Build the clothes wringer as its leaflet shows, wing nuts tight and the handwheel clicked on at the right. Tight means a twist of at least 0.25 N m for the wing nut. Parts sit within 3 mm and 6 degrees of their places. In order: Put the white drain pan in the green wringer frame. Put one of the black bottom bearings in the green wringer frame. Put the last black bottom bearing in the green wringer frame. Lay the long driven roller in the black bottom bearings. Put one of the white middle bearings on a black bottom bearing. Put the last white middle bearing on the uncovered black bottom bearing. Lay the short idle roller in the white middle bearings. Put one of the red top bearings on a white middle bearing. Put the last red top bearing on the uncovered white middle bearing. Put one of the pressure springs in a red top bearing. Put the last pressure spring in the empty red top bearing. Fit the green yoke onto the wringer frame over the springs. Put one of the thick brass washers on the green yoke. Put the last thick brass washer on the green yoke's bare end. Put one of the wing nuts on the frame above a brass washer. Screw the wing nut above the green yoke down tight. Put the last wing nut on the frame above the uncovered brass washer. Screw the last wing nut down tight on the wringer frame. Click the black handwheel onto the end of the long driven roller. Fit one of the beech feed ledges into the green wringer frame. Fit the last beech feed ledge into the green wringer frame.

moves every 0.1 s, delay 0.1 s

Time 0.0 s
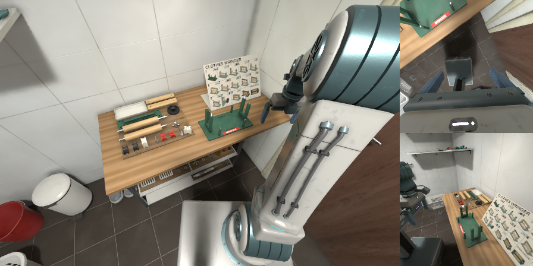C552 R580623364500600500600500498110e546523295

hold
B503500503
B512500510
B526500521
B539501533
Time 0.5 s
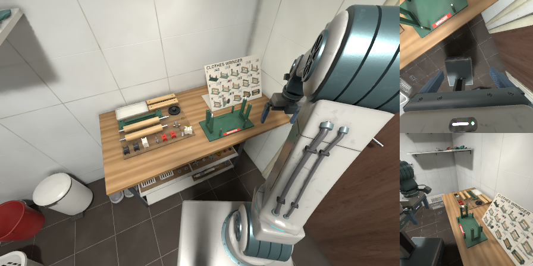C552 R580623365500600500600500498110e546523295

R499501503 B550502543
B559503550
B566503554
B570504556
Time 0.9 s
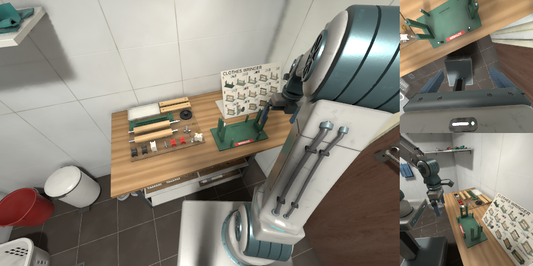C552 R580623365500600500600500498110e546523292

B570504557
B568504556
B563503550
B557502545
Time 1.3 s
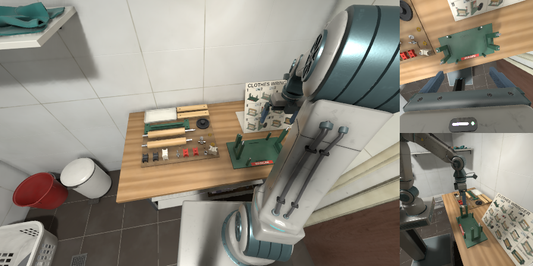C552 R580624365500600499600500498110e546523292

B547502537
B536501529
B522501519
R501499498
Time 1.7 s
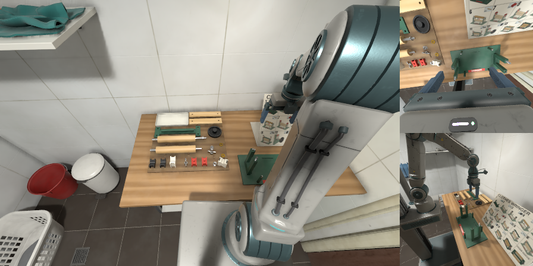C552 R580624364500600499600500499110e546523293

hold
hold
hold
hold
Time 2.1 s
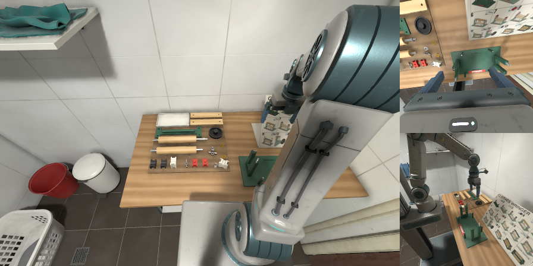C552 R580623365500600500600500498110e546523295

hold
R498500500
R490503504500496500500
R479507509500492500500
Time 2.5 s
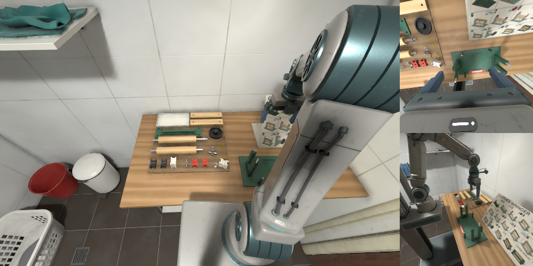C552 R580624365500600500600500499110e546523295

R465512514500487500500
R456516518500484500460
R449517520500481500460
R447518521500480500460
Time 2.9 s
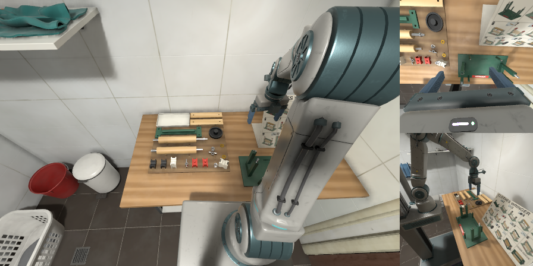C552 R566629370500600499598500517093e543524298

R447518521500480500460
R448518521500481501460
R448517522501481501478
R447517522501480501500
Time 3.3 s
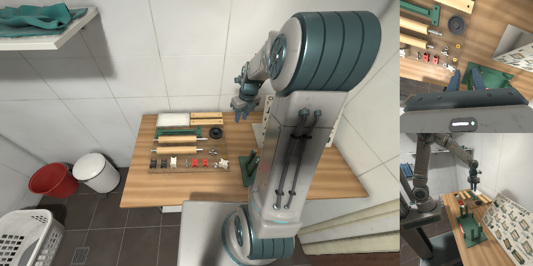C552 R544636379500600499590501543017e539526306

R447518521500480500500
R447518521500480500500
R447518521501481500500
R447518521501480500500
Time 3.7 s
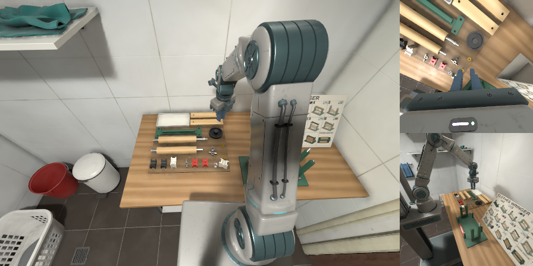C552 R523643387500600499575501566017e533532315

R447518521500480500500
R447518522500480501500
R447518522500481501500
R447517521501481501500
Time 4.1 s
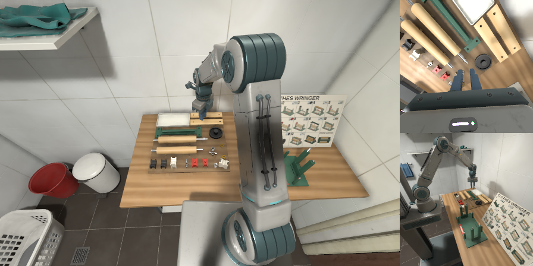C552 R502650396500600499554501584017e525540326

R447518521501480500500
R447518521501480500500
R447518522501480500500
R448517521500481500500
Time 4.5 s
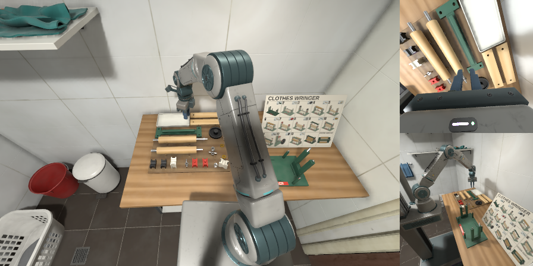C552 R481657404500600499529501596017e516551336

R450517520500482500500
R454516519501483501500
R461515516501485501500
R470513512501488500500
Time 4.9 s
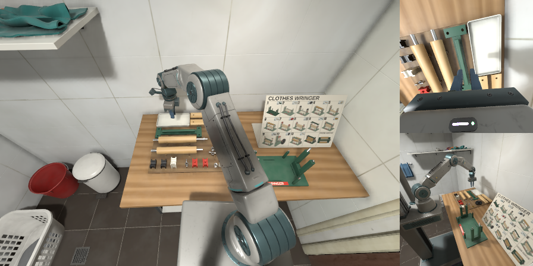C552 R461664412500600499504501600017e506568344

R483512507
R493511503500497501500
R500507501
R501503500
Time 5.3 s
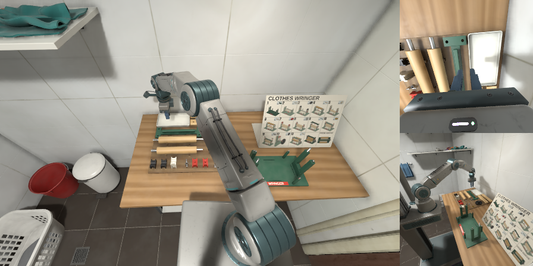C552 R455669415500600500496500600017e501577347

hold
hold
hold
R504508502
R507518504501501499500
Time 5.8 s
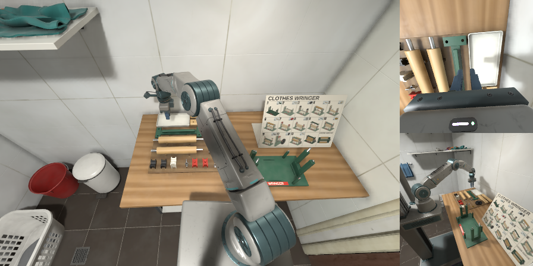C552 R455669415499600500496500600017e501578347

R511529507
R512532507
R511532506
R507529504500501500500
